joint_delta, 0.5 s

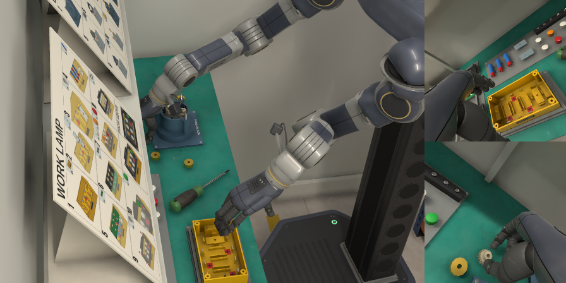R joints 38 41 -70 82 17 -66 41, 582 -165 814, 1 4 -100, 100 -10 0, 9, tips 15 29 124, 16 63 125, 7 44 67, -10 41 60, -22 40 55. L joints -49 39 76 125 -18 -100 -44, 426 247 939, 0 0 -100, -100 0 0, 96, tips 15 12 123, 21 -106 124, 4 -106 125, -13 -107 122, -28 -104 102. Torso joints 581. Base. Camera 794 1168 2146, -21 -68 -70, -96 27 3

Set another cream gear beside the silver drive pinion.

R608537491639621425359503t500498500i499502500m499500504r500500504l501499503 L501501498501499498500500 B500500500
